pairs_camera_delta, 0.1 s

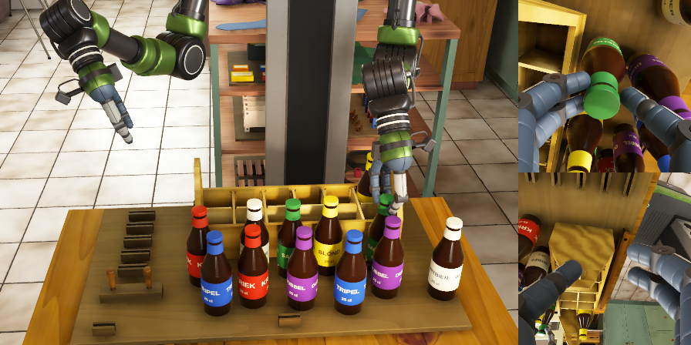R -268 -85 1273, 32 76 57, -32 -48 82, 39, tips 0 -28 146, 12 27 147, -12 27 147. L 246 56 1228, 0 86 51, 24 49 -84, 26, tips 0 22 145, 12 -21 146, -12 -22 146. Base. Camera 1599, 0 -86 -51

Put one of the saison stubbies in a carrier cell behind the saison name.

R: position x=+0 y=+0 z=+0 grip=+1 thumb thumb_x=+0 thumb_y=+0 thumb_z=+0 index index_x=+0 index_y=+0 index_z=+0 middle middle_x=+0 middle_y=+0 middle_z=+0 | L: position x=+0 y=+1 z=+1 rotation rx=-0.1 ry=+0.0 rz=+0.0 grip=-7 thumb thumb_x=+0 thumb_y=-4 thumb_z=+0 index index_x=+0 index_y=+4 index_z=+0 middle middle_x=+0 middle_y=+4 middle_z=+0 | base forward=+0 left=+0 turn_left=+0.0
